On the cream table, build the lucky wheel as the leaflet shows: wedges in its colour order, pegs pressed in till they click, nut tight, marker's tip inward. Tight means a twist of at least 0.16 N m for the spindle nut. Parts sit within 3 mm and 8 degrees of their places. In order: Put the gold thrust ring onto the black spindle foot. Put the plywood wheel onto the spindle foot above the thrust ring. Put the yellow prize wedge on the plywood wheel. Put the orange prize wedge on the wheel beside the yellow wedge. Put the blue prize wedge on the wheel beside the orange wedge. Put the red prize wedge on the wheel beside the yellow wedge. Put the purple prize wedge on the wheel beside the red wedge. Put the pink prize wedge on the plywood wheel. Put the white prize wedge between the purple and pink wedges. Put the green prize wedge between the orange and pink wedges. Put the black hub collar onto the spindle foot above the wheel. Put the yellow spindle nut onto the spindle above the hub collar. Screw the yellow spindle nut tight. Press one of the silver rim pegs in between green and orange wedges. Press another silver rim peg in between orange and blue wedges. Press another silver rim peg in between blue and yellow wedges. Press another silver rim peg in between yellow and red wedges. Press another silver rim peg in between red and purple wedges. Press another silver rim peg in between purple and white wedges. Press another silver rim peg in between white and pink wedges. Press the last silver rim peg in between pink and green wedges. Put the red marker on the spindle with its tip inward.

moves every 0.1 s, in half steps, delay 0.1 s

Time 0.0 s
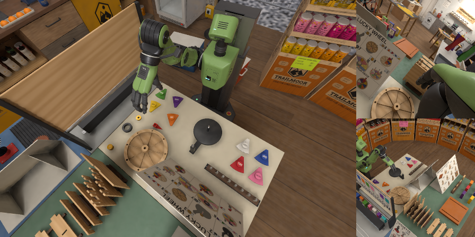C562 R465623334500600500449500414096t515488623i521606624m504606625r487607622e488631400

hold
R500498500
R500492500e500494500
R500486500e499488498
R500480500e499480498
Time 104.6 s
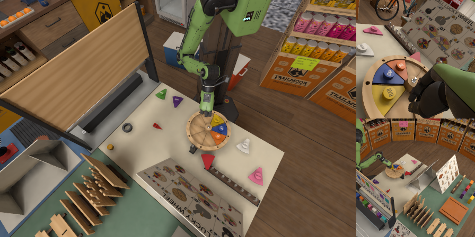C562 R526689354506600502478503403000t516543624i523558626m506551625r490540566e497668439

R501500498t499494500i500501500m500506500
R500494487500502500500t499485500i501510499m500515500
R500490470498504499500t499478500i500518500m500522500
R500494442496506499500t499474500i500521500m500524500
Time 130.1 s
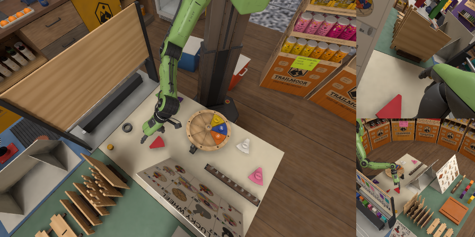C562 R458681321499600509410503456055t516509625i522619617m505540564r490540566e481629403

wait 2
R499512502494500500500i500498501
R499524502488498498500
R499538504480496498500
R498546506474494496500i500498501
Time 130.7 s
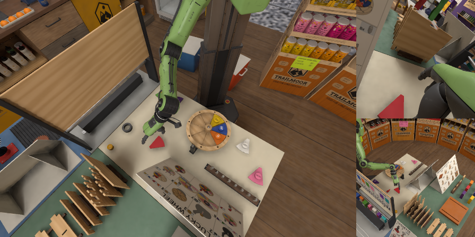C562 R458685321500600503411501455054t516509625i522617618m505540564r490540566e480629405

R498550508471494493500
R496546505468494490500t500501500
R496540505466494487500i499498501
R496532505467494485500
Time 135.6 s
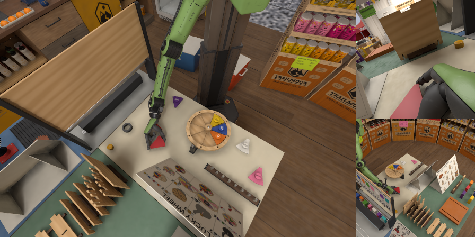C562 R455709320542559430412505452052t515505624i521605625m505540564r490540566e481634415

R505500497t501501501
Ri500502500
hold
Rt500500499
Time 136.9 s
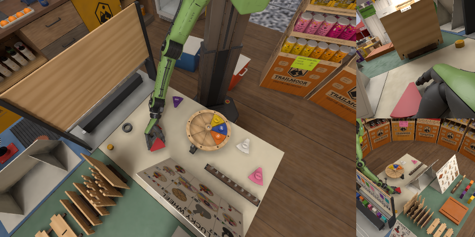C562 R456709320542559430412505452042t517515625i521605625m505540564r490540566e482634415

Rt501508500i500496501
hold
hold
hold
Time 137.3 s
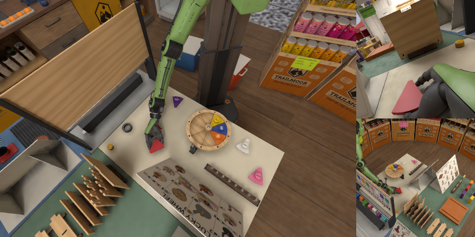C562 R456709320542559430412505452032t518524626i521601625m505540564r490540566e482634415

hold
R499496502501496504500
R499490504503494509500
R496486505507490517500
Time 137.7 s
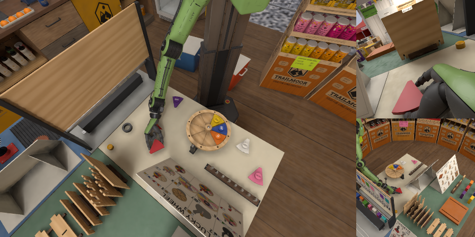C562 R456708320541560432413503451031t518524625i521601625m505540564r490540566e481634416

R496482505509488524500
R497478503511486526500
R497478501512486529500
R499476497514488529500
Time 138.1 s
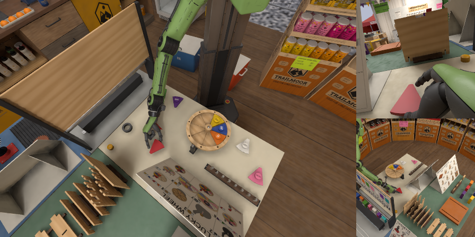C562 R454704321534573441419491441031t518524625i521601625m505540564r490540566e476631422

R500478494516490530500
R501478490516490530500
R502480488516490528500
R502480486519492527500
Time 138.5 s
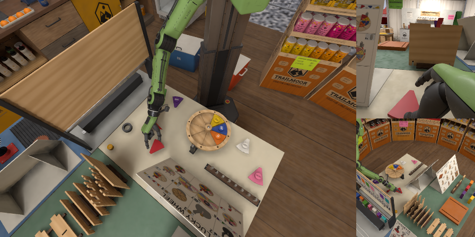C562 R454700320521586454427482434031t518524625i521601625m505540564r490540566e473630423

R502480482519496527500
R500482479521498526500
R501486477524498524500
R500488475526500523500
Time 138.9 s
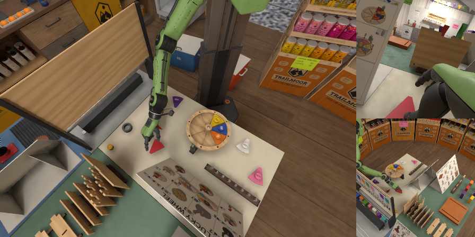C562 R453697317506594467432480430031t518524625i521601625m505540564r490540566e474629420

R498488474528504519500
R496492478526506512500
R497494482520506508500
R497496489515504505500
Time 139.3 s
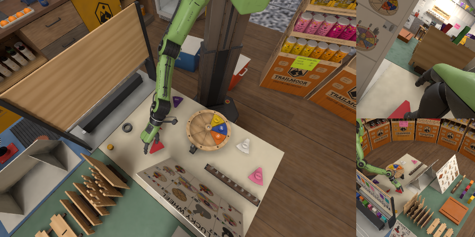C562 R452695312494599487432487428031t518524625i521601625m505540564r490540566e479630408

R498496493511502504500
R499498497
hold
hold
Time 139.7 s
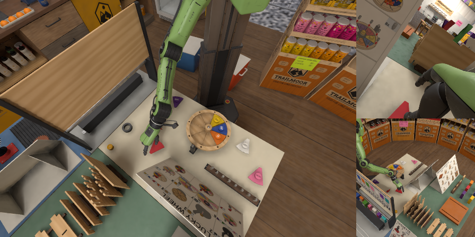C562 R452695312493599492432489428031t518524625i521601625m505540564r490540566e481630405

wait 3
Rt514507499i501507498m500499505r500500501
Rt538526490i502519492m500504534r500499516
Rt548545475i504534479m499546561r497526548
Rt532557461i504532477m499605537r493578546
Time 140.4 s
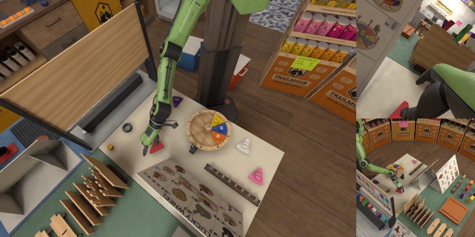C562 R452695312493599492432489428022t546540621i523615620m506539588r490538577e481630405

Rt499556458m499606499r493598515
Rt488536472i502507493r496572486
Rt492514488i501503497m500513491
Rt498502498i500494505m500496503r500510491
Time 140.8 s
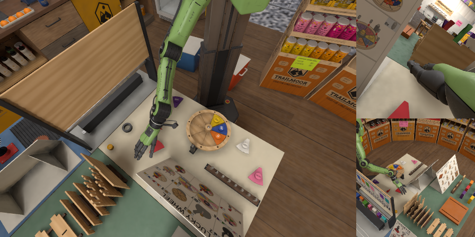C562 R452695312493599492432489428030t562599577i526641600m504648607r483633609e481630405

Rt502498501i498471513m501478513r501495503
Rt503496503i497450510m501457511r502469512
Rt504495504i498455499m501451500r503448508
Ri499471492m500461492r503454499
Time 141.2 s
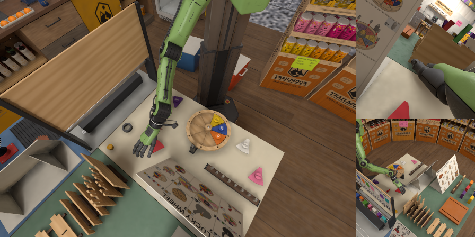C562 R452695312493599492432489428002t561600576i524610613m505624619r484628610e481630405

Rm500480492
Rt501499501r501491497
Ri500498499r500495497
Rr500496497 B501500498
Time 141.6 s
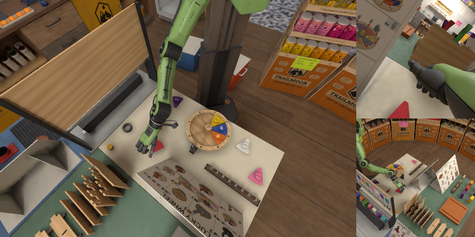C562 R452695312493599492432489428000t564596580i523581605m505584611r487582608e481630405

B505500488
B512500471
R498502499 B519499456
B521499451
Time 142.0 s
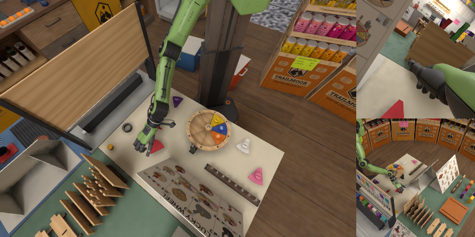C562 R447694314492599492429489431000t565596580i523580605m505584611r487579606e479630406

B518499459
B511500475
hold
R504494503
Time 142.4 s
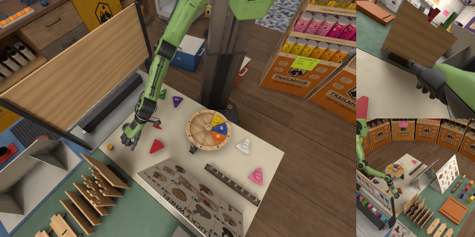C562 R431695321492599494421489440000t564596580i523580605m505584611r487579606e474630409

hold
hold
hold
hold
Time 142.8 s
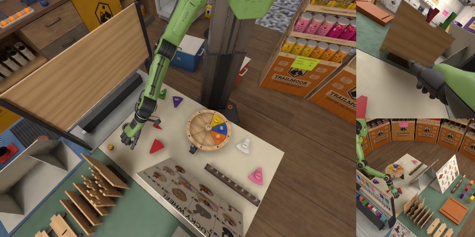C562 R431695321491599493421489440000t564596580i523580605m505584611r487579606e474630409

hold
hold
R511504494498496500500
R523510483494492497500
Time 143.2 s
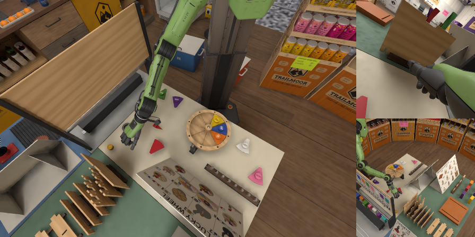C562 R431695321491599493421489439000t564596580i523580605m505584611r487579606e474630409

R539516471491488495500
R548520465487486494500
R552522461487486494500
R554522461487486494500
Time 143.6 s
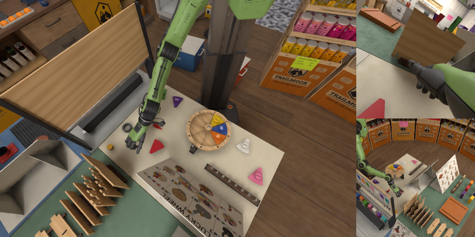C562 R438698315495599486426487434000t564596580i523580605m505584611r487579606e478632407

R548520465485488494500
R541520472485492494500
R532522476491494495500
R525526483496494497500
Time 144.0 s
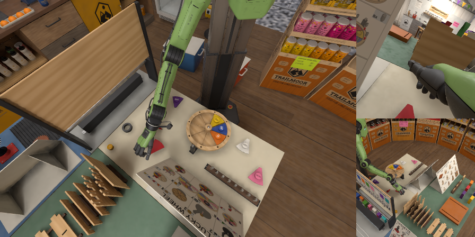C562 R450703307502597475431483429000t564596580i523580605m505584611r487579606e485634402

R518532488498494500500
R511532494
R505524497500498500500
R500516500
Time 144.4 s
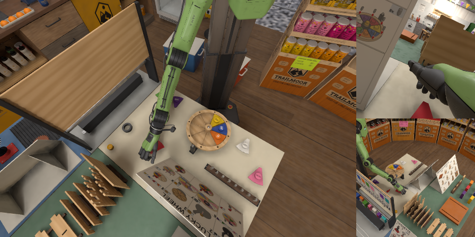C562 R453709304504597474434483427000t564596580i523580605m505584611r487579606e488633397

hold
R500502502500500500500
hold
hold
R500508502500496502500
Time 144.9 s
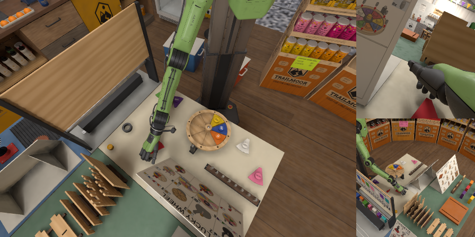C562 R453711304504597474434483427000t564596580i523580605m505584611r487579606e489633395

R501518506497494504500
R505518509497492504500
R508512513497494504500
R510508516500496502500
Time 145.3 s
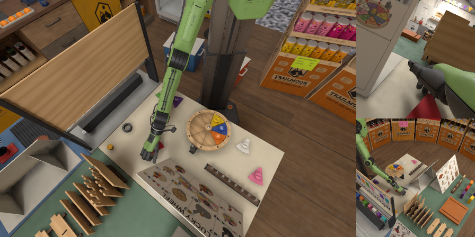C562 R453714305502596473438480424000t564596580i523580605m505584611r487579606e489633395

R512504518500496500500
R514502516
R512498514
R510494512m500498501
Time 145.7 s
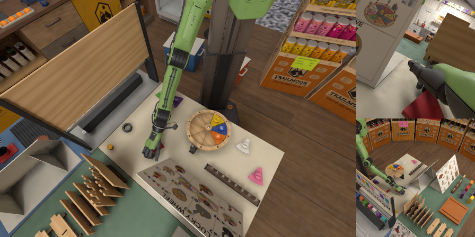C562 R455714309502596472440479423000t564596580i523580605m505585611r487579606e489635400

R509488509500498500500
R509484509m499500500
R509482509m500501500
R511482510
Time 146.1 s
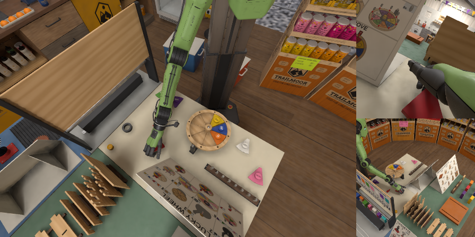C562 R457712311503596473441479422000t564596580i523580605m505584611r487579606e488637407

R510482512
R512482514500498500500
R514482516
R516482516500498500500
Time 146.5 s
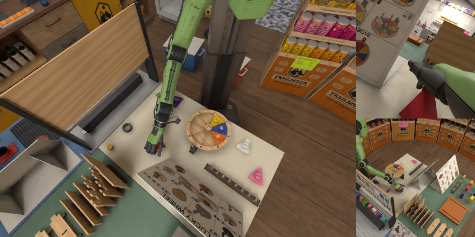C562 R459708313503596473441480422000t564596580i523580605m505584611r487579606e487638412

R516480516500498500500
R514482516
R512486514500498500500
R507492507
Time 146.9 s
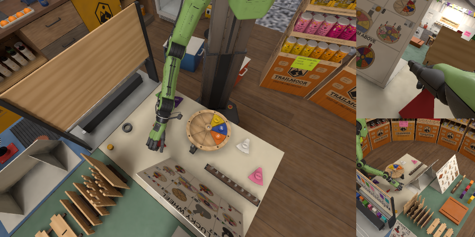C562 R462704317503596473442480421000t564596580i523580605m505584611r487579606e485638418

hold
hold
hold
R507496507
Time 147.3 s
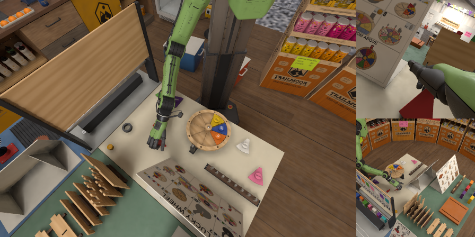C562 R463703318503596473443480421000t564596580i523580605m505584611r487579606e485638420

R512490516500498500500
R515488520500496500500
R517490521
R515494518500496500500
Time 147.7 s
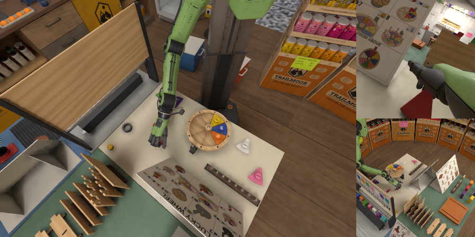C562 R465701321504596473444480420000t564596580i523580605m505584611r487579606e484638424

R514496516
R512498514500496500500
R512498514
R512498514500498500500
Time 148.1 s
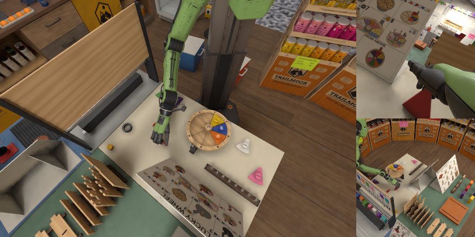C562 R468700324504596473446479418000t564596580i523580605m505584611r487579606e484638428

R510498512500498500500
R508500511500498500500
R508502511500498500500
R509500509500498500500
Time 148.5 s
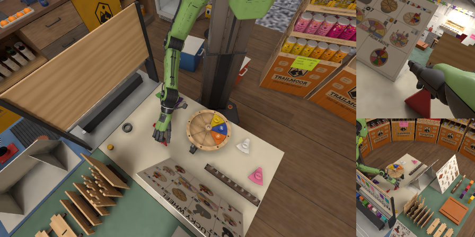C562 R470700327505596473448480417000t564596580i523580605m505584611r487579606e483638431

R509500509500498500500
R508502511500496500500
R508502511
R509502509500498500500
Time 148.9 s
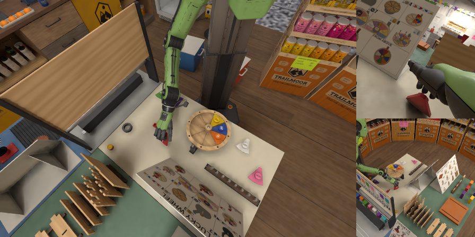C562 R472700329506596473449480416000t564596580i523580605m505584611r487579606e484638433

R507502507500498500500
hold
R502500502
hold
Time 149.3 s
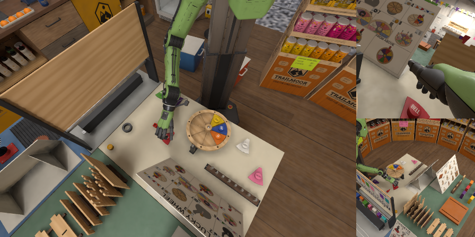C562 R473700330506596473450480416000t564596580i523580605m505584611r487579606e484638435

hold
Ri500500501
Rt507491506i500503507m500501501r500499500
Rt512467521i500514515m500505505r500489497
Rt498437537i500521517m501510509r501475487
Rt463416538i501522510m501517511r503467472
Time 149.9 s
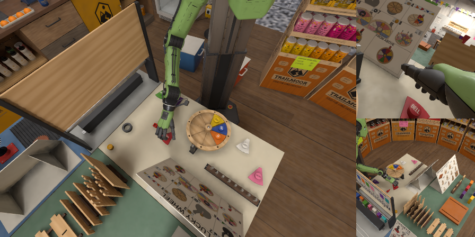C562 R473700330506596473450480416000t574575594i523591618m505588615r487571604e484638435

Rt445429523i500508504m501516508r503475468
Rt455456506i500501501r502488479
Rt480480498i500499500r501497491
Rt490490497i500502499r500499495
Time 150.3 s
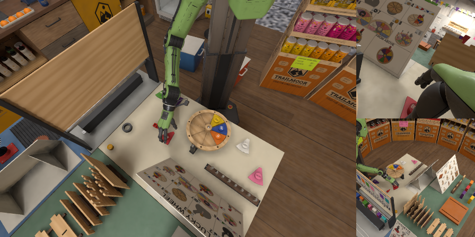C562 R473700330506596473450480416096t521493625i524605625m506606625r490541570e484638435

Rr500499496
R504500501t495504500i500493501m500495500
R518494501504498501500t498514501i500484501m500487500
R536488503510498501500t500515501i500485501m500487500
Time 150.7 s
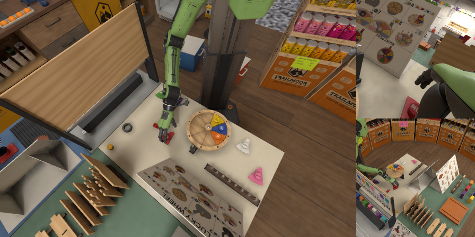C562 R473700331506596474450480415095t515492624i524601625m506603625r490540567e484638435

R564480505518494505500t500512500i500488500m500487500
R586472507525488508500t500511500i500495500m500488500
R594470508529482508500t500506500i500495500m500490500
R590472507529478508500t500505500i500495500m500495500
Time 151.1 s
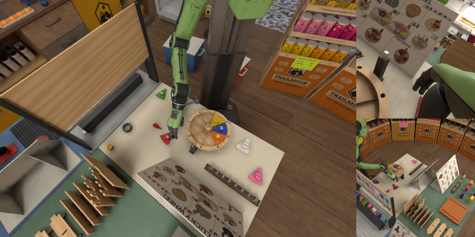C562 R488695332503599488457491410062t515509625i524586625m506585625r490540566e491641434

R582478508525474508500i500498500m501500500
R572480504523470507500t500507500i500497500m500498500r500500498
R564482505521468507500t500501500i500499500m500499500r500500499
R558484504519468507500t500506500i500495500m500495500r500500499
